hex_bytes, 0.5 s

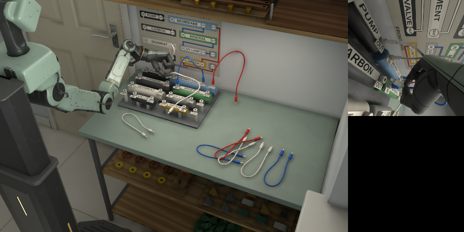R -61 1113 1636, 57 63 -53, 71 -5 70, 0, tips 21 46 131, 25 63 130, 8 55 75, -14 52 67. Base. Camera 1249, -3 65 76, 100 4 0

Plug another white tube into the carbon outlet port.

7F181F7D575777974AFEA800800800800800800800800800800800800800800800
